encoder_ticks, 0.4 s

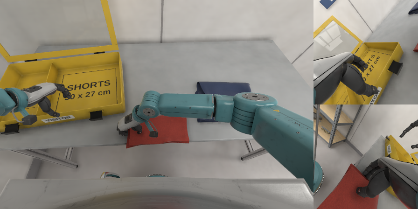R joints 59 7 -93 84 63 -48 -16, 341 108 16, 0 -7 -100, -5 100 -7, 41, tips 15 18 124, 21 74 125, 4 74 125. L joints -28 82 12 131 42 -44 43, 395 351 162, 8 -1 -100, -98 19 -8, 63, tips 15 -8 125, 21 -85 126, 4 -86 125. Torso joints 362. Base. Head 0 58. Camera 119 0 603, 53 0 -85, 0 -100 0
2718,2124,994,2999,2770,1502,1868,41,15,18,124,21,74,125,4,74,125,1725,2976,2180,3535,2529,1550,2535,63,15,-8,125,21,-85,126,4,-86,125,362,0,0,2048,2047,2708

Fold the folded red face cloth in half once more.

2715,2139,992,3009,2769,1504,1864,0,19,56,112,20,48,118,4,59,121,1726,2977,2180,3536,2530,1549,2536,63,15,-7,125,21,-85,126,4,-86,125,361,0,0,2048,2048,2708
